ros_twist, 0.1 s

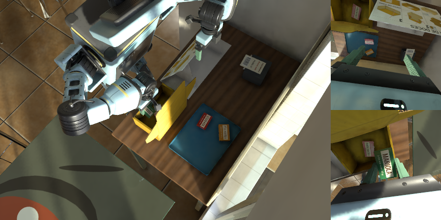R 314 -174 1052, -2 -12 -99, 1 -99 12, 47. L 406 138 1245, 0 0 -100, 0 100 0, 110. Base. Camera 769 -474 2269, -29 26 -92, 77 64 -6

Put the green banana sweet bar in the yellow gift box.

right_twist: {linear: {x: -0.025, y: 0.181, z: -0.194}, angular: {x: 0.17, y: -0.43, z: -0.71}}
right_gripper: {position: 0.037}
left_twist: {linear: {x: 0.000, y: 0.000, z: 0.000}, angular: {x: 0.00, y: 0.00, z: 0.00}}
left_gripper: {position: 0.110}
cmd_vel: {linear: {x: 0.000, y: 0.000}, angular: {z: 0.00}}
